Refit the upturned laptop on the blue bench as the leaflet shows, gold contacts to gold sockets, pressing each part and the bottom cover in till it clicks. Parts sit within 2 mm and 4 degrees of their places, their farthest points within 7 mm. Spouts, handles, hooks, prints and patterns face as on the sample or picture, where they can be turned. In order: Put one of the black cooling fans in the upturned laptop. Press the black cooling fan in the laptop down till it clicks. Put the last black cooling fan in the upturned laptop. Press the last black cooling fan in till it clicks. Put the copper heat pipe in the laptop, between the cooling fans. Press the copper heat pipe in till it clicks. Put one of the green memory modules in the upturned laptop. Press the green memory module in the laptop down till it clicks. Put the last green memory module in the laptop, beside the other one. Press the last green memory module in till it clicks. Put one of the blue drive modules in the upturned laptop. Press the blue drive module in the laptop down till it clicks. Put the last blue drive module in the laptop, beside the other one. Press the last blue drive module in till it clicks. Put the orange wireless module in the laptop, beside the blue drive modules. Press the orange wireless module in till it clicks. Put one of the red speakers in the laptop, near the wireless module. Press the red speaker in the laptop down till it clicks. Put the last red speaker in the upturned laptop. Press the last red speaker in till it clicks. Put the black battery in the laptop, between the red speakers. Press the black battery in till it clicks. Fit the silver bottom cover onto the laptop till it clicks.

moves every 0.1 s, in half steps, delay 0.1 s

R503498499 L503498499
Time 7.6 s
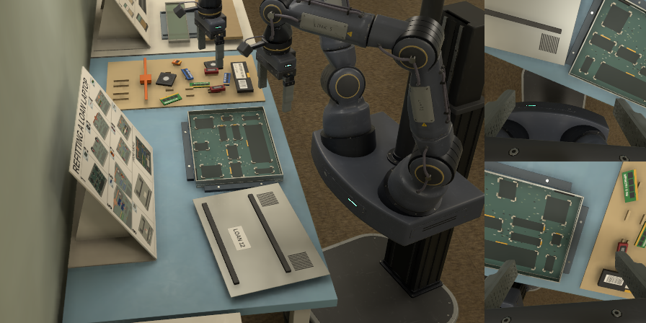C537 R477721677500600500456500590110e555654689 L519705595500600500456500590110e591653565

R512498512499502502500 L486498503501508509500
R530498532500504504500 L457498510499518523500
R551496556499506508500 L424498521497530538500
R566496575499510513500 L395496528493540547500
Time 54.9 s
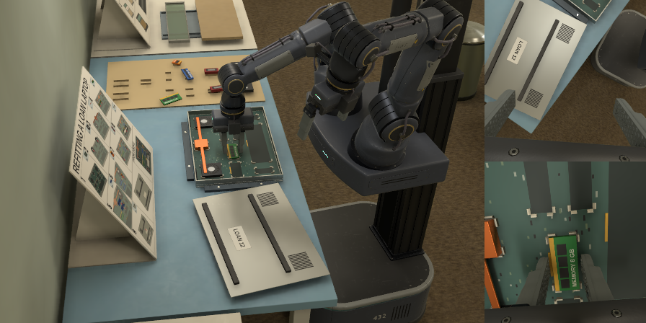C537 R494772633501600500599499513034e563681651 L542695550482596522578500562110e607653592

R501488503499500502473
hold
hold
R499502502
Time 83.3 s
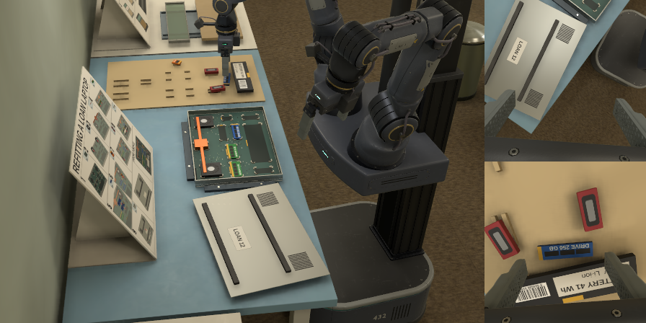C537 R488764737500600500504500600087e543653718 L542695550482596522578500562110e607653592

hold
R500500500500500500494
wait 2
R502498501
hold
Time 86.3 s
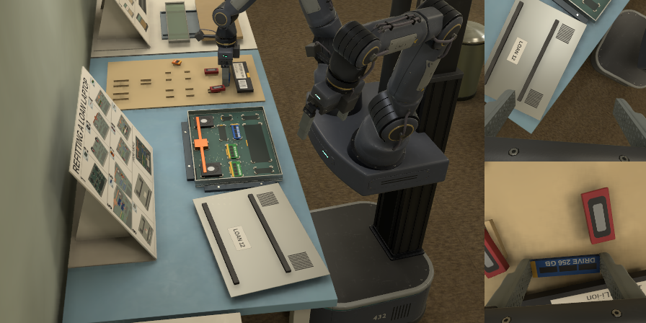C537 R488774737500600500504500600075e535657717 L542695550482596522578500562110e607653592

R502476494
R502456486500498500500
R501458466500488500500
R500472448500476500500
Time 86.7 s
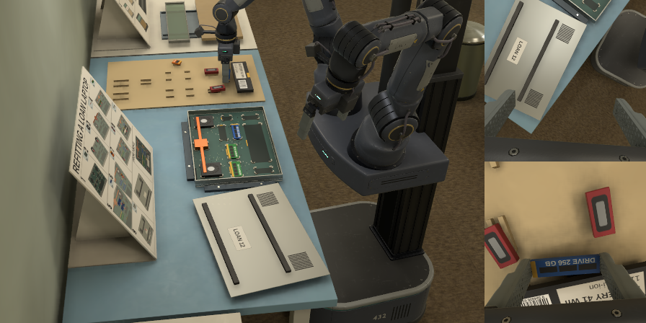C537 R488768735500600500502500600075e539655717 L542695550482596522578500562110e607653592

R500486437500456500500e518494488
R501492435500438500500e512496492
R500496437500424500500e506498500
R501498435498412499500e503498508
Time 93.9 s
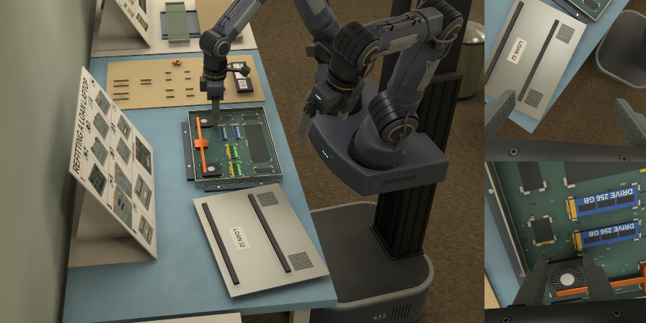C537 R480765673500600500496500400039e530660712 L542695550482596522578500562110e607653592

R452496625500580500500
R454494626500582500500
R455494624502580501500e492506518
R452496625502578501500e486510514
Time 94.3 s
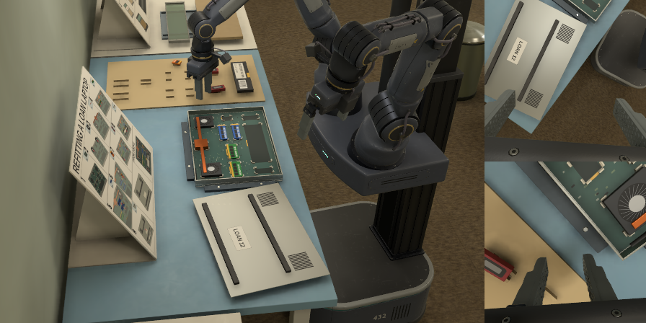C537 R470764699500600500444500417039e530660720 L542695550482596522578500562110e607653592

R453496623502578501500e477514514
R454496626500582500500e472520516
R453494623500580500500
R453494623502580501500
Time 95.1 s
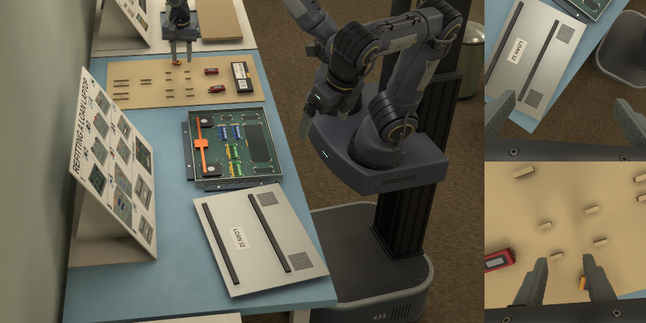C537 R449762750500600500401500517039e517670729 L542695550482596522578500562110e607653592

R480498554502520501500
R489498526
hold
hold
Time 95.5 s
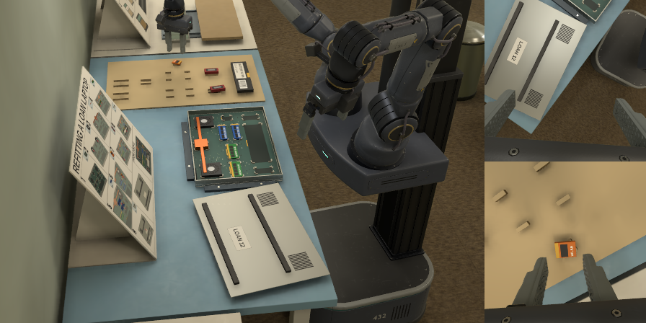C537 R444762763500600500406500535039e512676733 L542695550482596522578500562110e607653592

hold
R503498499500500500500
R503502499
R503512499
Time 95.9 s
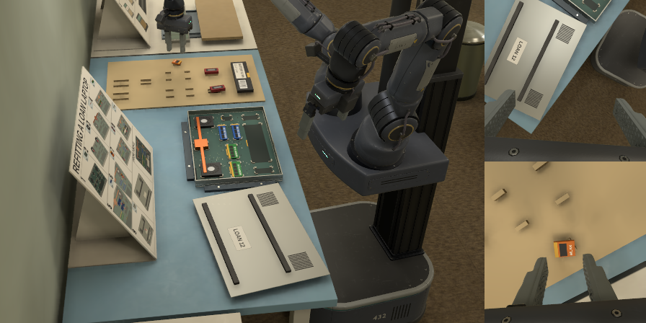C537 R445762763500600500406500535039e512676733 L542695550482596522578500562110e607653592

R503526499
R503532499e487512495
R503534499
R501530498
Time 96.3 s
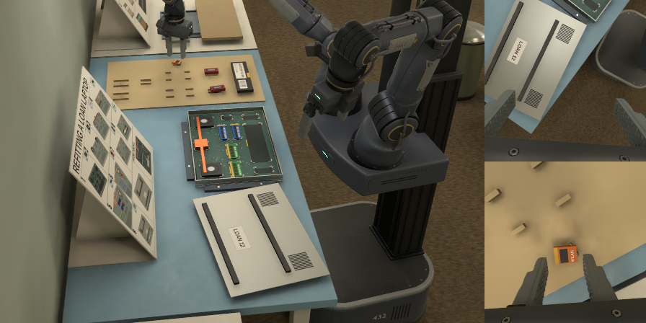C537 R445767763500600500406500535039e510678733 L542695550482596522578500562110e607653592

R502524501
R502514501
R502508501
hold
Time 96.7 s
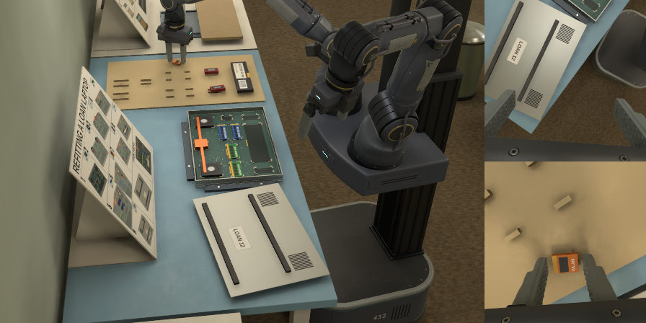C537 R445772763500600500406500535039e509679732 L542695550482596522578500562110e607653592

hold
R503498499498500499461
hold
hold
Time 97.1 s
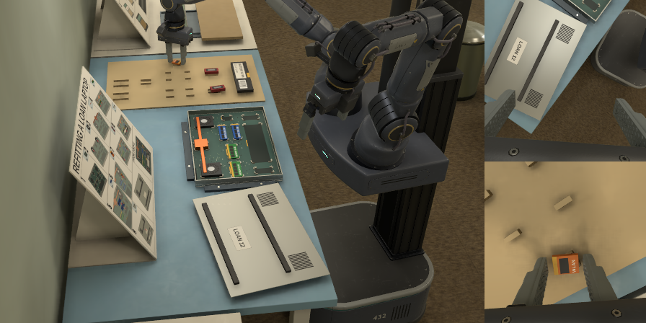C537 R445772763500600500406501535039e509680733 L542695550482596522578500562110e607653592

hold
hold
hold
hold
hold
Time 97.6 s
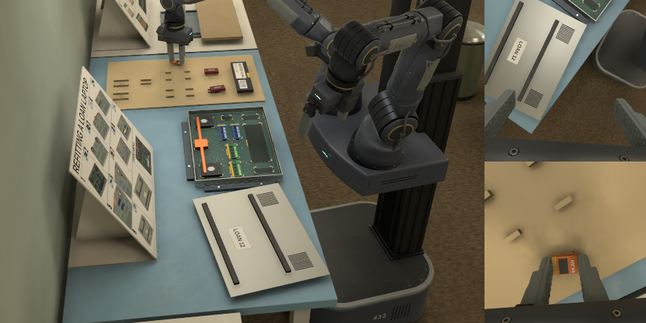C537 R445772763501600500406501535028e509680733 L542695550482596522578500562110e607653592

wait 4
R503498499
hold
hold
hold
R506480492
R514462478499502502500
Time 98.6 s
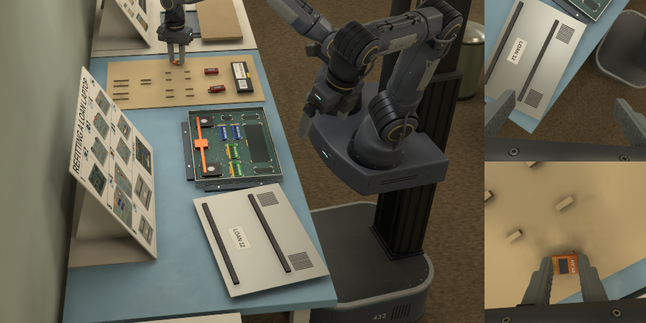C537 R445772762501600500406501535027e509680733 L542695550482596522578500562110e607653592

R527464451501514503500
R538478429500528500500
R544490414501550498500
R544496414501568498500e530466439
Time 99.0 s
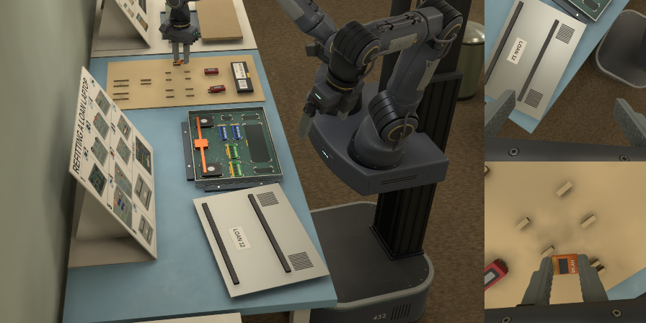C537 R451766751500600500412500548027e515672728 L542695550482596522578500562110e607653592

R544498414500582500500e530470432
R545498413500590500500e532474433
R544498414500592500500e532480433
R544500414498592499500e534484429
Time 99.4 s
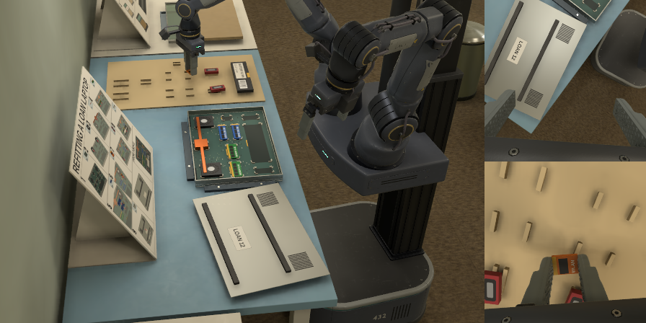C537 R460766733500600501455499589027e522665715 L542695550482596522578500562110e607653592

R544500414498594499500
R545498417500594500500
R547498413500596500500
R543500416500592500500e543502416
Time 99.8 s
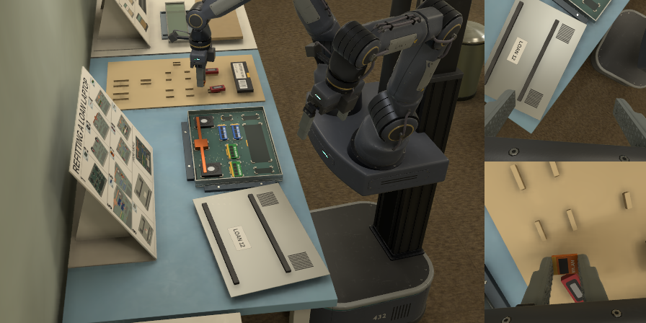C537 R469766715499600501520499598027e530662700 L542695550482596522578500562110e607653592

R545500413500594500500e546510409
R544500414500594500500e552514411
R544498414497594501500e557520415
R545500417497588501500
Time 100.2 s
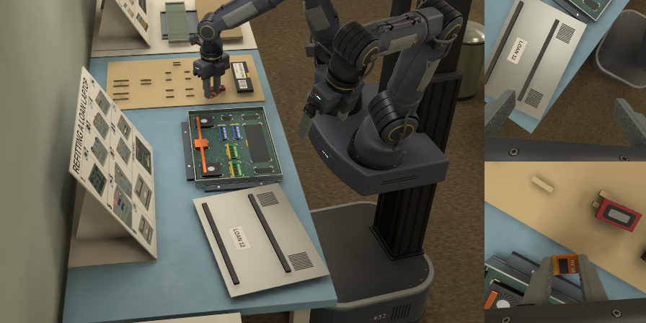C537 R478766696500600501577500564027e540663681 L542695550482596522578500562110e607653592

R545502417500578500500
R540504424500560500500
R531508441498538499500
R522512462498520499500
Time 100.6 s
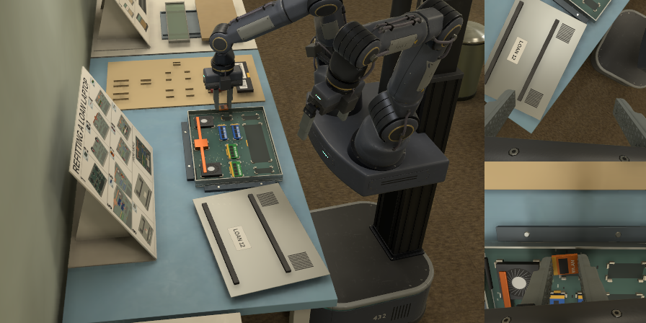C537 R487767679499600501598500518027e553669666 L542695550482596522578500562110e607654592

R511510483500508500500
hold
hold
hold
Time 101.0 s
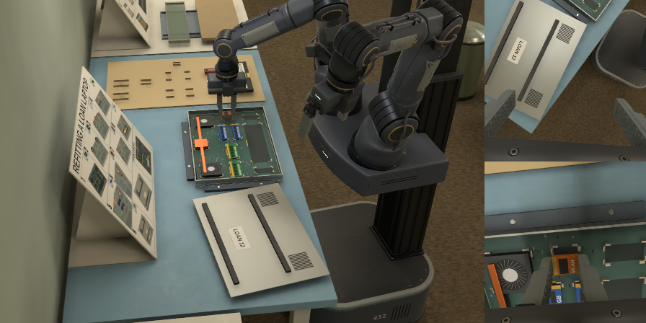C537 R489768676500600501599500512027e556671663 L542695550482596522578500562110e607654592

hold
hold
R498498504
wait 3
R503508503496500500500
R505514504493500501500
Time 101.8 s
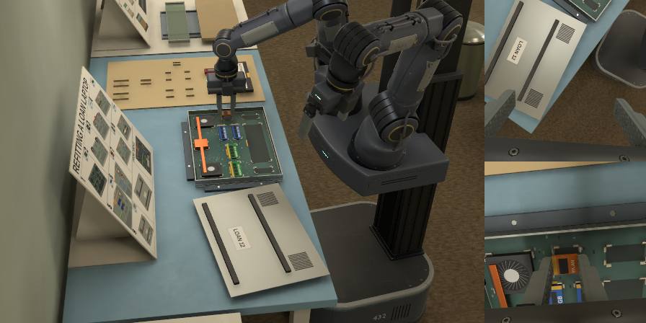C537 R488768676500600501599500512027e555670663 L542695550482596522578500562110e607654592

R505516504
R501512503498502499500
R501508503
R501504503498500499510
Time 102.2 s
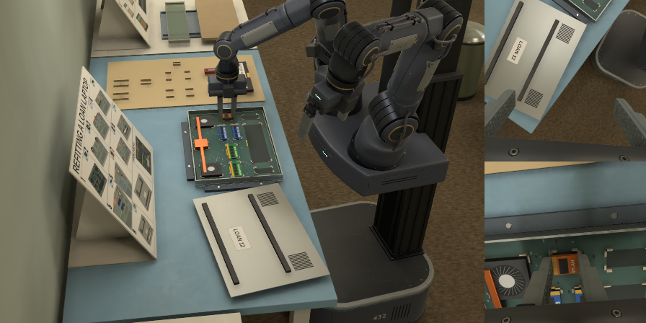C537 R489771676499600498599501512027e554670664 L542695550482596522578500562110e607654592

R502502501500500500507
R502500501500500500500
R502500501
hold
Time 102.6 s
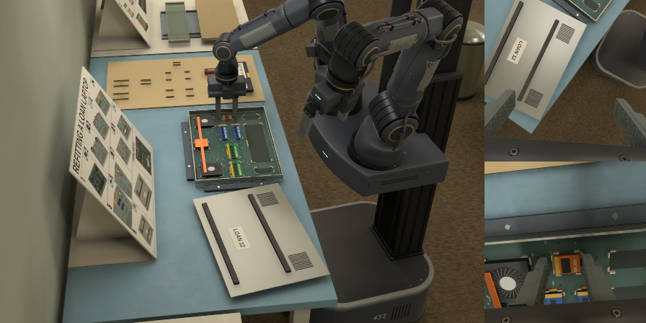C537 R489772676500600498599500511034e553670664 L542695550482596522578500562110e607654592

R501494503
R501490503
R501486503
R502488501502500501473
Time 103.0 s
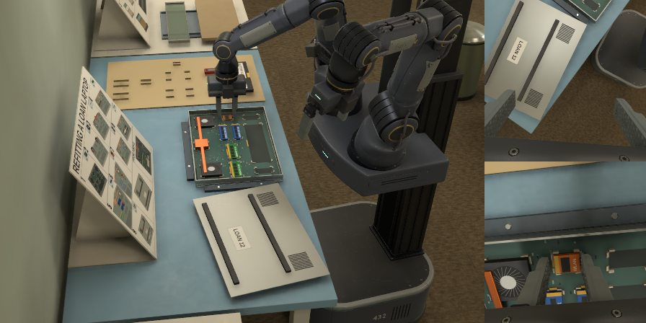C537 R489771676500600498599500511034e553670664 L542695550482596522578500562110e607654592

hold
R501498503502500501500
R501502503
R499506502
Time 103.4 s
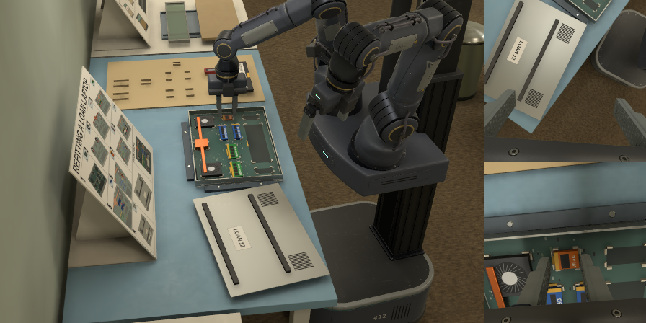C537 R489770676500600499599500512026e555670664 L542695550482596522578500562110e607654592

R501508503
R501508503
R501508503e498508490
R501506503e498508490
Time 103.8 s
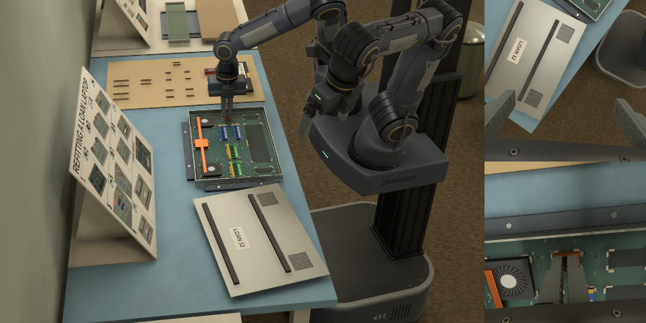C537 R489771676500600499599501512005e554670664 L542695550482596522578500562110e607654592

R501504503e498504495
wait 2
R502510501
R502516501
R502522501
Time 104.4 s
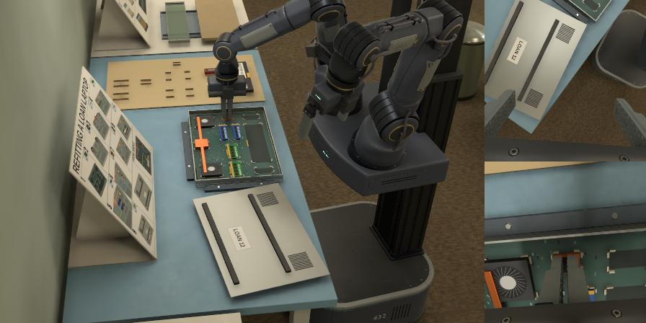C537 R489771676499600499599501512005e554671663 L542695550482596522578500562110e607653592

R501526503
R502528501
R502530501
hold
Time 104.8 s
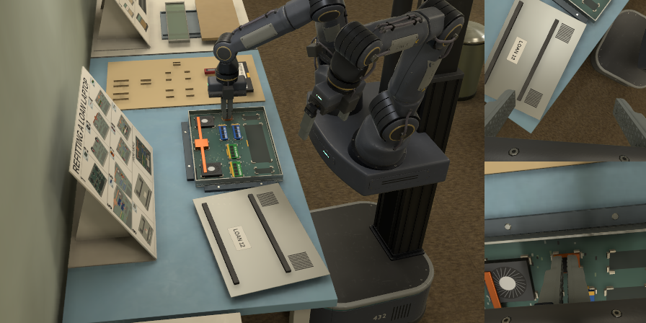C537 R489772676499600499599501511005e553671663 L543695550482596522578500562110e607653592

hold
R500504504
R499478513501498498540
R491460553500496500540
R485452593499492502540
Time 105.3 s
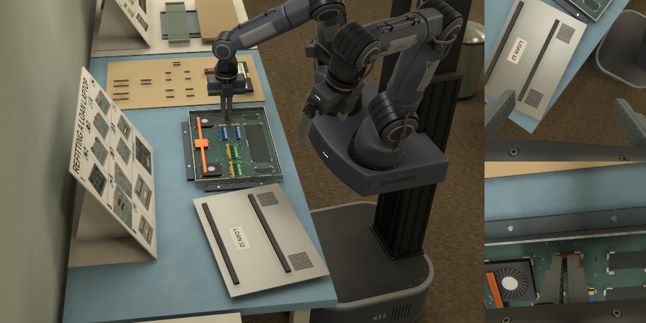C537 R488769678500600500599500513005e554671663 L542696550482596522578500562110e607654592

R483466619500488500540e465468557
R481478624500484500540e456476560
R481486620500484500540
R481490613502484501529
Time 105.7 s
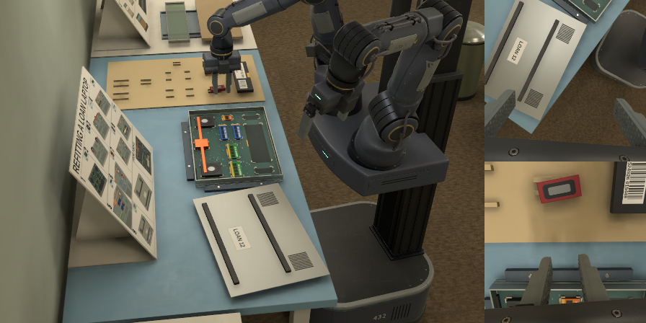C537 R484763702500600499598500522036e548664675 L542695550482596522578500562110e607654592

R486492587502488501500
R491494559502492501500
R497496527
hold
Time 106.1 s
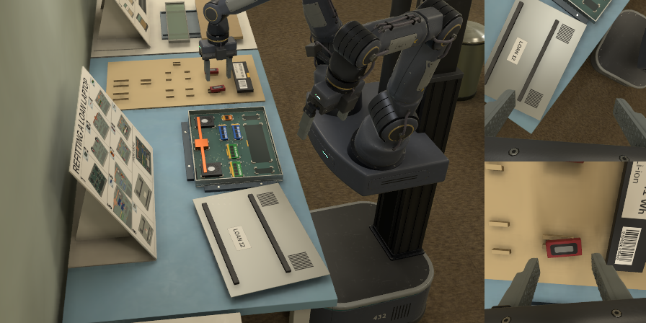C537 R481761718500600500596500529058e540661686 L542695550482596522578500562110e607653592

R501500503500500500500
R500500500
hold
hold
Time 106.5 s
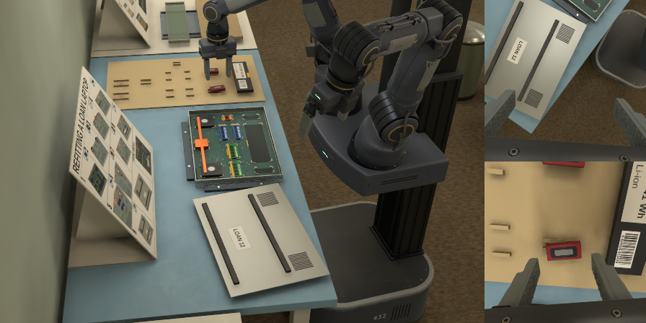C537 R481761718500600500596500529058e540661687 L542695550482596522578500562110e607653592

hold
hold
R502500501
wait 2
R500514500
R500526500
R500534500
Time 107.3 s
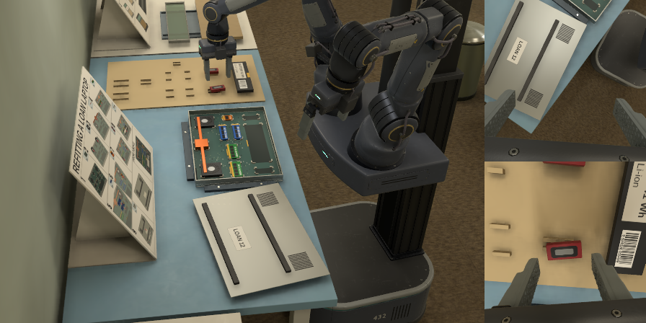C537 R481762718500600500596500529058e539662687 L542695550482596522578500562110e607653592

R500532500
R502530501
R502524501
R502516501
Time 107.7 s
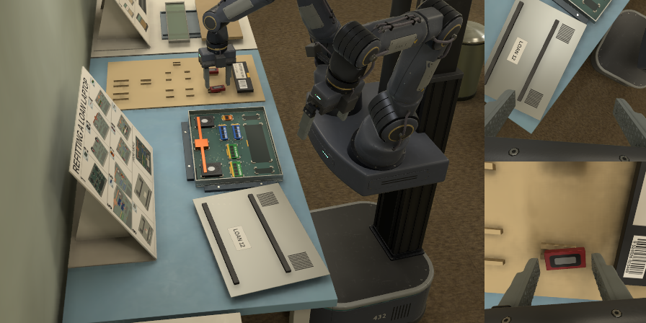C537 R481769718500600500596500529058e535664686 L542695550482596522578500562110e607653592

hold
R502502501
R501500503500500500460
R501500503500500500460
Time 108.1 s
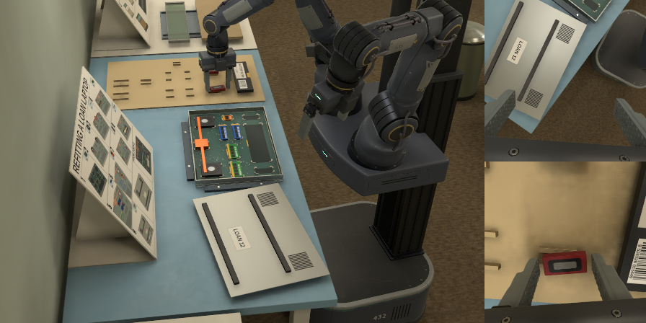C537 R481772717500600500596500529058e534664686 L542695550482596522578500562110e607653592

R502500501500500500460
R502500501
R502500501500500500460
R501498503500500500490
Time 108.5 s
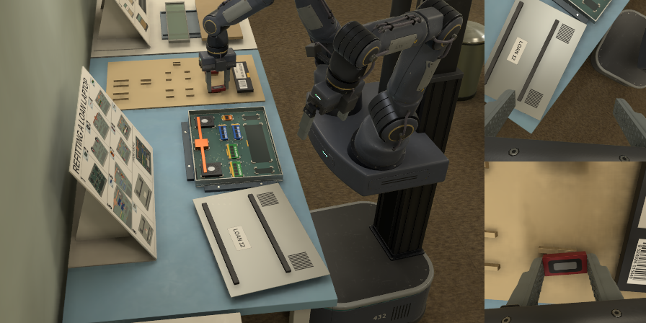C537 R481772718500600500596500529046e534664686 L542695550482596522578500562110e607653592

R501498503500500500490
R500500500500500500490
R500500500
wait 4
R510478491
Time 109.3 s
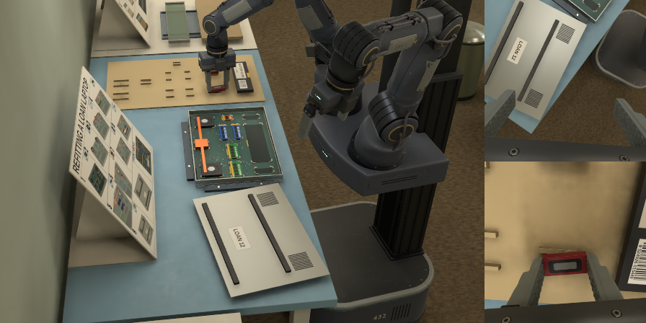C537 R481772718500600500596500529046e534665686 L542695550482596522578500562110e607653592

R522460472500502500500e543486479
R543464438500506500500e569486459
R562482409500510500500e583494446
R570494395500514500500
